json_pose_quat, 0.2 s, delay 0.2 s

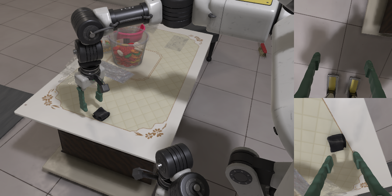R 810 -149 463, 12 -11 -99, 33 94 -7, 58. L 429 66 331, 0 0 -100, 0 -100 0, 124. Camera 380 464 1097, 25 -73 -64, -93 -37 7
{"right": {"position": [0.810, -0.149, 0.463], "rotation": [0.067, 0.162, 0.983, -0.046], "gripper": 0.058}, "left": {"position": [0.429, 0.066, 0.331], "rotation": [0.001, 1.000, -0.001, -0.001], "gripper": 0.124}}

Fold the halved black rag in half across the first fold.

{"right": {"position": [0.837, -0.167, 0.502], "rotation": [0.019, 0.152, 0.985, 0.074], "gripper": 0.119}, "left": {"position": [0.429, 0.066, 0.330]}}
